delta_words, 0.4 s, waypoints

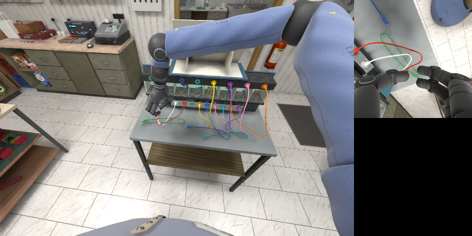R -104 525 552, -13 98 12, -62 1 -78, 15, tips 0 -19 158, 15 18 160, -15 18 160. Base. Camera 707, 0 73 68, 100 0 0

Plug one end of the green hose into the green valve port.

R left 84 down 53 away 24 tipnear 2 ccw 27 tipright 2 open 1t500500500i500500500m500500500 B500500500
